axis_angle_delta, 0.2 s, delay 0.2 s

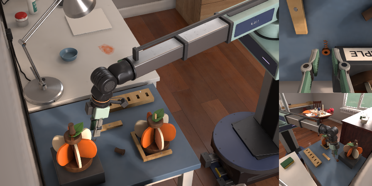R 919 222 63, 21 1 -98, -4 100 0, 24. Base. Camera 1128 1289 1217, -25 -70 -67, -94 34 -1

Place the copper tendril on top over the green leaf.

position: 0.1 0.0 -1.3; rotation: -0.49 -0.78 -0.40 0.1
base: 0.0 0.0 0.0
